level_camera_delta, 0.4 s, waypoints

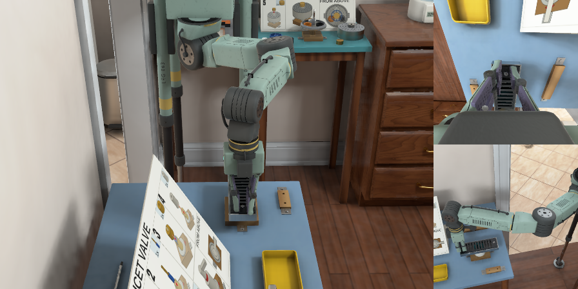R 48 762 1040, 0 100 0, -100 0 -3, 16. Base. Camera 1674, -1 51 86, 100 1 0

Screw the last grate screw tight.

R505501503500390500500 B500500500
